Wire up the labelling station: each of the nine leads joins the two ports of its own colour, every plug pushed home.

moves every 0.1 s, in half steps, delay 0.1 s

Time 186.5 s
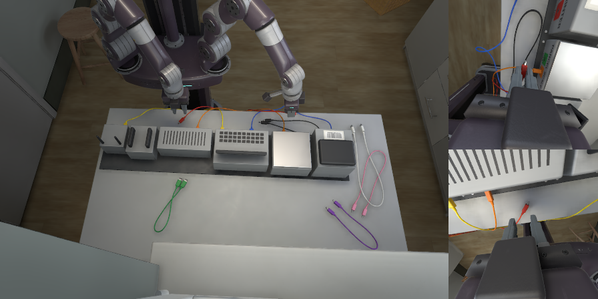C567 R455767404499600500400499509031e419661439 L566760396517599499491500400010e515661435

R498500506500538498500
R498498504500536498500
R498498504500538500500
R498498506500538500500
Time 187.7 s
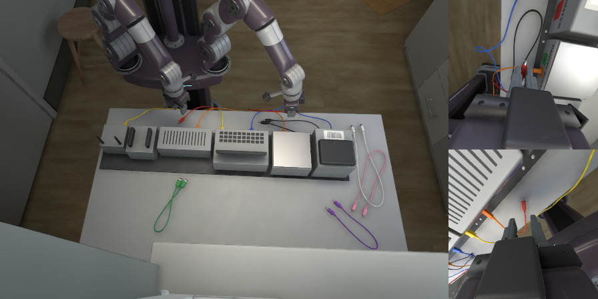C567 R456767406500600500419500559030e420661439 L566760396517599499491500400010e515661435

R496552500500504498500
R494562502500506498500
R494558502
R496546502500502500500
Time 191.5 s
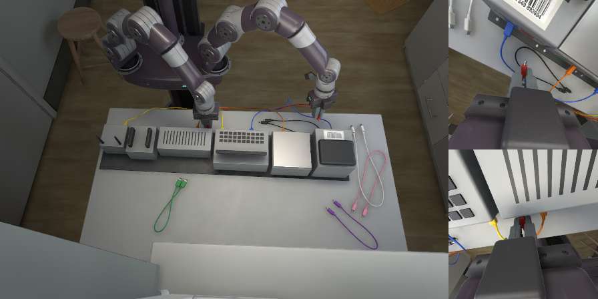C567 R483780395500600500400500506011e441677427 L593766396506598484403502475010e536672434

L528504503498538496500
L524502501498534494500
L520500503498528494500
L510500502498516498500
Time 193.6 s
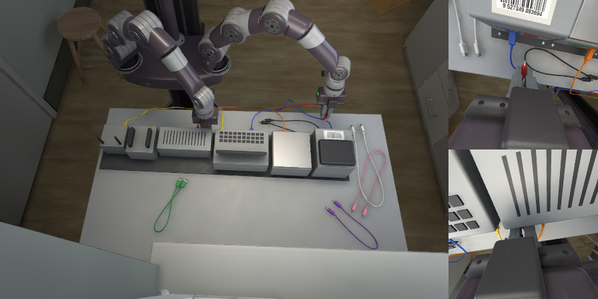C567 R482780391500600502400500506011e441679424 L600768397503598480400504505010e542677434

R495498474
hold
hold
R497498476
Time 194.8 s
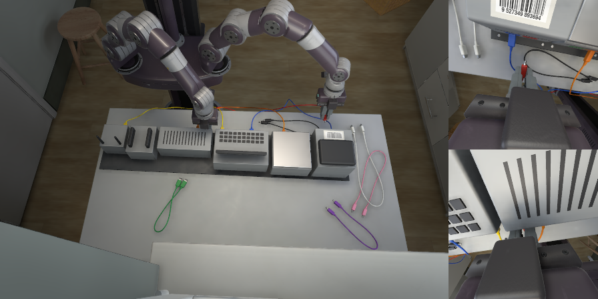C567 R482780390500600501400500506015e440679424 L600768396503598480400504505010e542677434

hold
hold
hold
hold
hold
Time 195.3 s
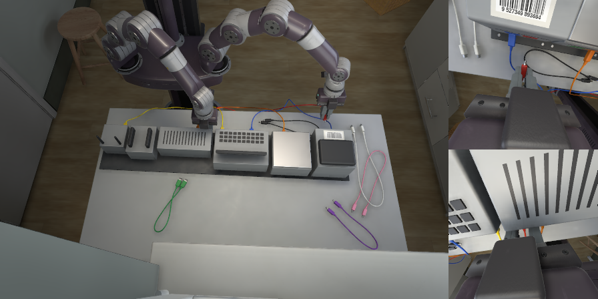C567 R482780390500600500400500506024e440679424 L600768396503598480400504505010e542677434

hold
R498498504
hold
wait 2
R498480504498500498500 L495510488502502504500
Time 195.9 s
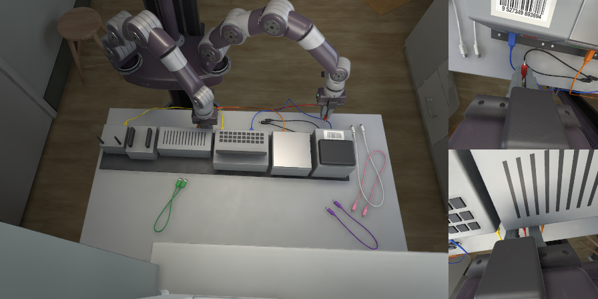C567 R482780390500600500400500506024e440679425 L600768396503598480400504505010e542677434

R500460506 L495522474504502508500
R500440506496500496500 L497532470502500506500
R498426502494500494489 L497538472
R491422486490500496500 L497534478500500500500
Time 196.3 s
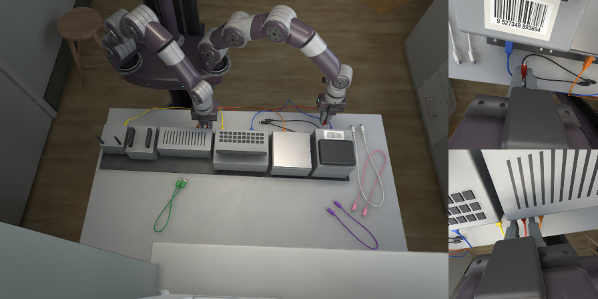C567 R482772391502600498400502506024e437674428 L599772392499598483400500506010e545682431

R484430467486500499500 L497528486
R484466451490500502500 L498518492
R485508447494500506500
R490534456500500506500
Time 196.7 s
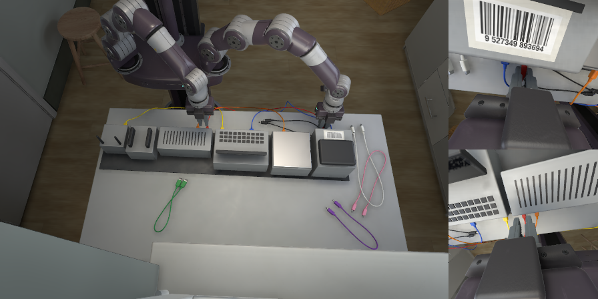C567 R480760383502600490400503505013e433671428 L599779388499598483400500506010e547686427

R495540470502500504500
R495534486
R498528498
R498524504
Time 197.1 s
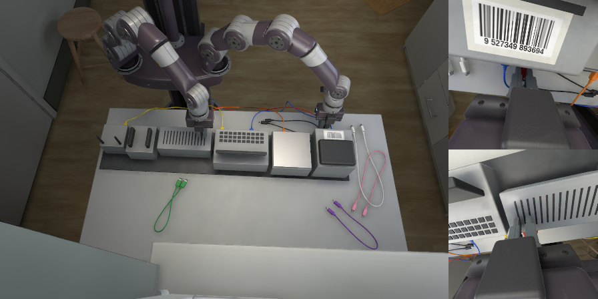C567 R479768377500600491400500506013e436675424 L599779388499598483400500506010e547686427

R498530508
R499542512502500502500
R499550514
R499552514
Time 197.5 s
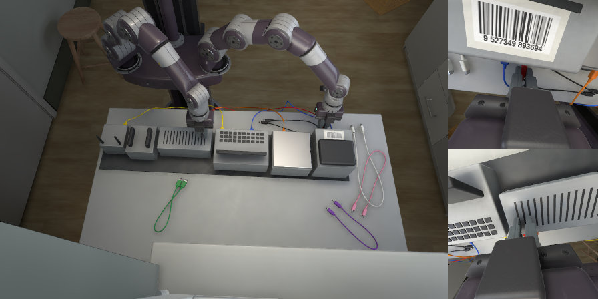C567 R479768377499599490400500505013e436675424 L599779388499598483400500506010e547686427

hold
R502500500500500500500
hold
hold
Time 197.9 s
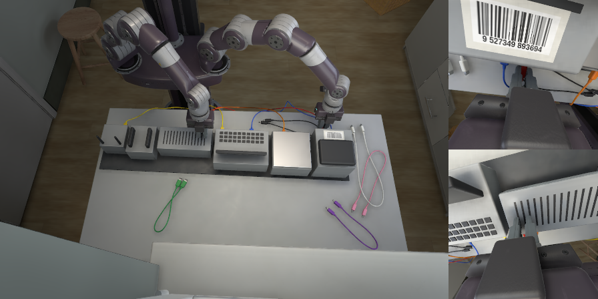C567 R480767377498599490400499505013e436676424 L599780388499598483400500506010e547687427

L496494502
L496496502
R496500502
R494508504 L498498502
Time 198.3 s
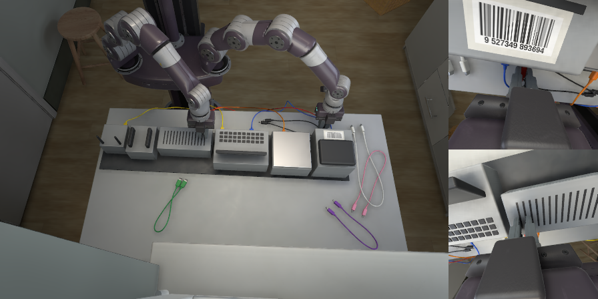C567 R480768377499599490400500505012e436676424 L599779388499598483400500506010e547686428

R491532512502500500500 L494496502
R487550517504500500500 L492496502
R485554519
hold
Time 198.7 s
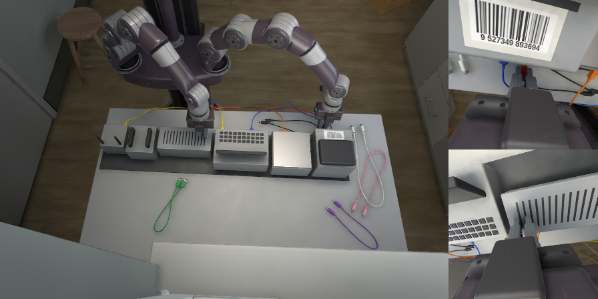C567 R480768377501599489400501505011e436675424 L598779388499598483400500506010e547686427

hold
R498500500500500500503
R498500500500500498503
R500500498498500496497
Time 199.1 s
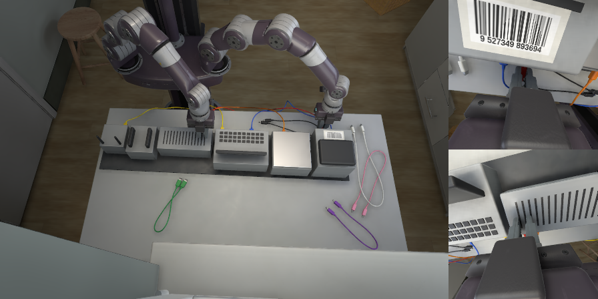C567 R480767376500599489400500505014e436675424 L598780388499598483400500506010e547686428

hold
L498498502
hold
hold
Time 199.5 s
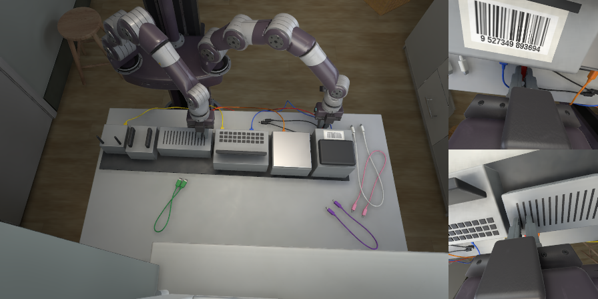C567 R480768376501599488400501505014e436675424 L598779388499598483400500506010e547686428

R495526512504500500500
R491548518506500502500 L500498502
R489554521
hold
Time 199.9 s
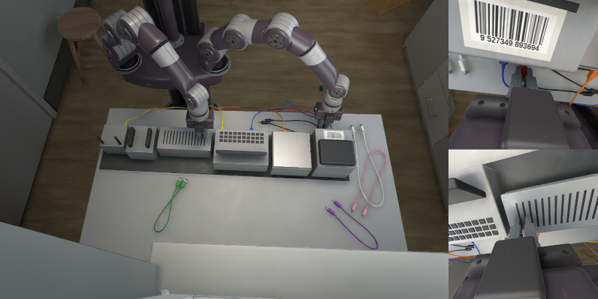C567 R480768376501599488400501505011e436675424 L598779388499598483400500506010e547686427

R500500500500500500500
hold
hold
hold
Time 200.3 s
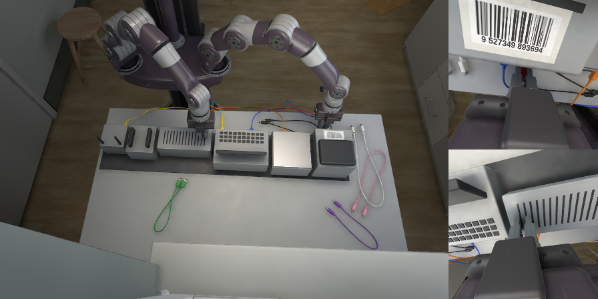C567 R480768376500599488400501505011e436675424 L599779388499598483400500506010e547686428

hold
R496504506
R493526514504500502500
R487548523506502502500
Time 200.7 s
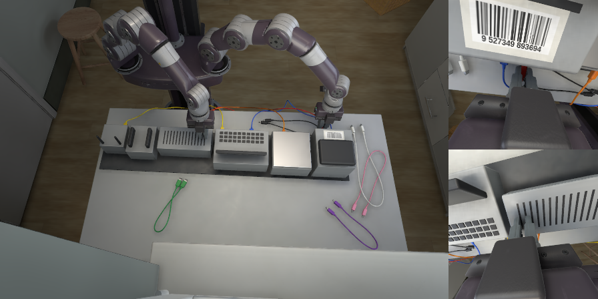C567 R480768376501599488400502505011e436675424 L599779388499598483400500506010e547686428

R487554525508502504500
hold
R500498502500500500503
R500498502500500498503
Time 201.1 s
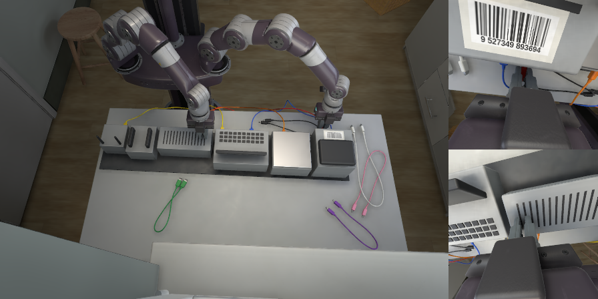C567 R480768376500599489400500505011e436675424 L599779388499598483400500506010e547686427

R500498500498500496497
hold
hold
hold
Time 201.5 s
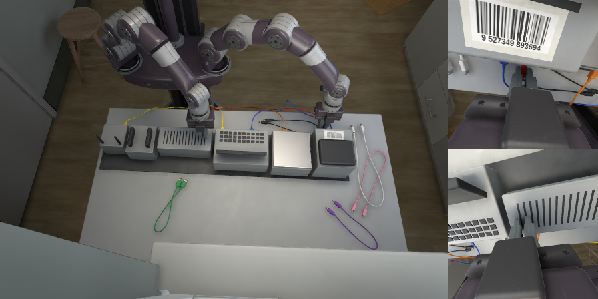C567 R480768376501599488400501504010e436675424 L598779388499598483400500506010e547686428

R498506502
R498512502
R498516504
R498522506500500500503
R498526506
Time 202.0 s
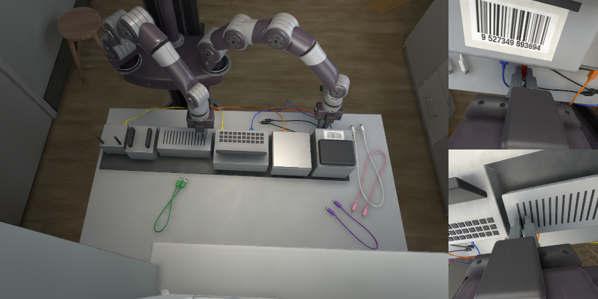C567 R480768376501599487400502504010e436675424 L598779388499598483400500506010e547686428

R498530508
hold
hold
hold
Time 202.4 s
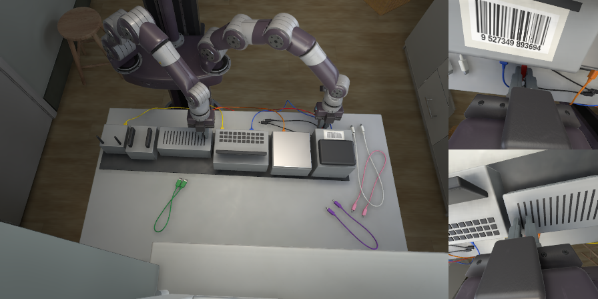C567 R480768376501599486400501504013e436675425 L598779388499598483400500506010e547686428

hold
L500502494
L499504488
L499504484
L499502484
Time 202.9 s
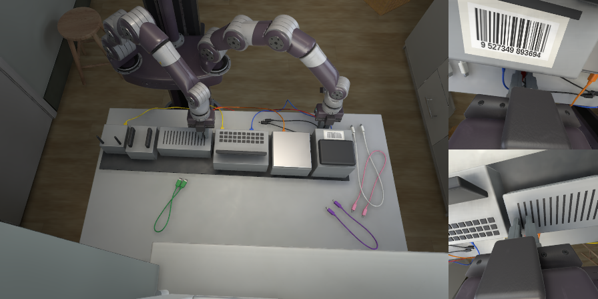C567 R480768376500599486400501504013e436675425 L598780386499598483400500506010e547687426

L499498484
L497498482
hold
L497500486
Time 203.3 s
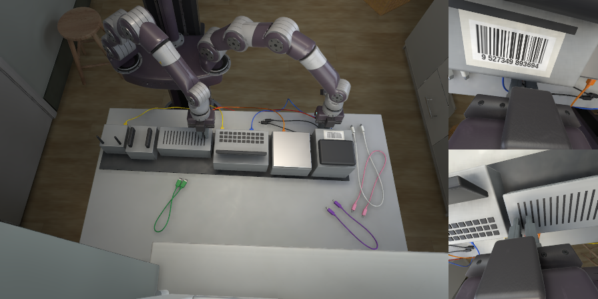C567 R480768376501599486400501504013e436675425 L598779384499599484400500506010e547688425

hold
hold
L499500484
L499498480
L499498480
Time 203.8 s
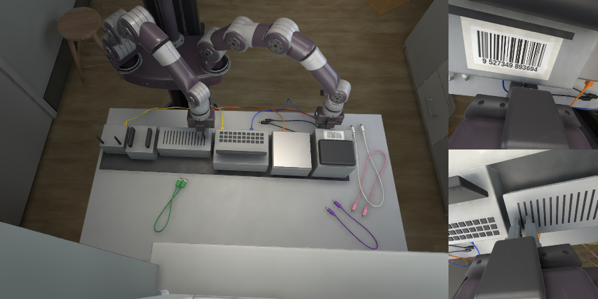C567 R480768376501599486400501504013e436675425 L598779384499599484400500506010e547689424

hold
hold
hold
L499498480
L499498474
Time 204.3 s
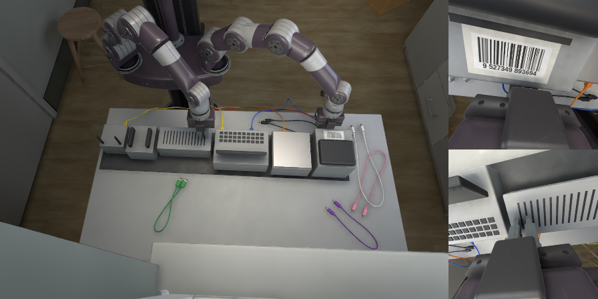C567 R480768376501599486400501504013e436675425 L598779383499599485400500506010e547689424

hold
R496530508506502500500
hold
hold
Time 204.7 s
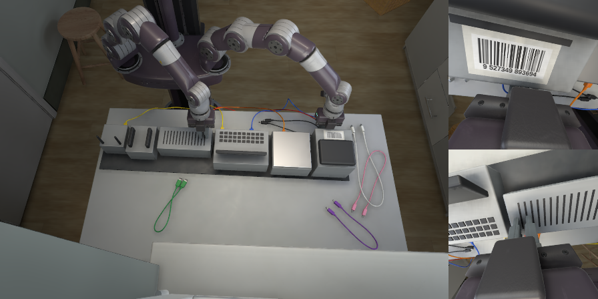C567 R480768376500599485400501504013e436675424 L598779383499599485400499506010e548689424

L501498488
L502498498
L500498500
L500498498498498500510
L500498498498500500508
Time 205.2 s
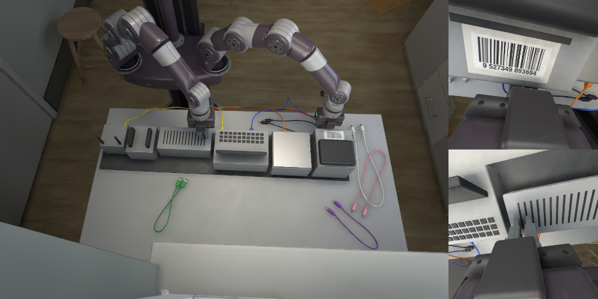C567 R480768376500599486400501504013e436675425 L598779383499599483400500506011e547688424

L498498498
L498498500
hold
L498500504
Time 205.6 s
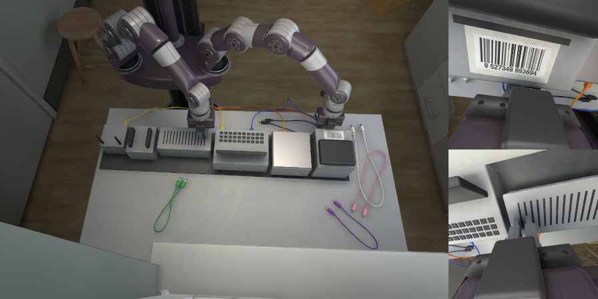C567 R480768376500599487400501504013e436675424 L599779383499598482400500506018e547688425

hold
L500498504
hold
L498498500500498500482
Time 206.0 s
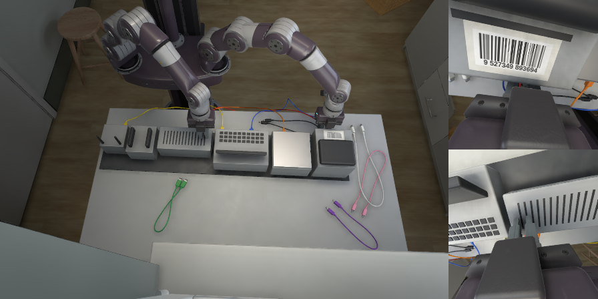C567 R480768376500599487400501504013e436675424 L599779383499598482400500506018e547688425

L498500500
hold
hold
hold
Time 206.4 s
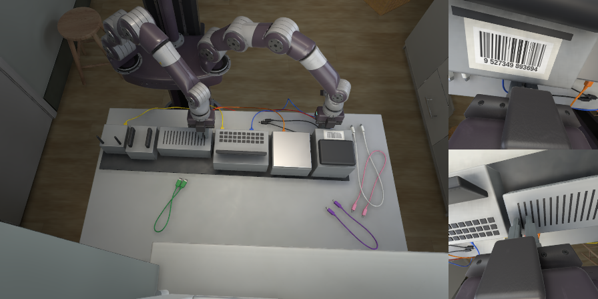C567 R480768376500599487400501504013e436675424 L598779383499598482400500505010e547688425

hold
L500500494
L500500490
L499500484
L499500480
L499500476
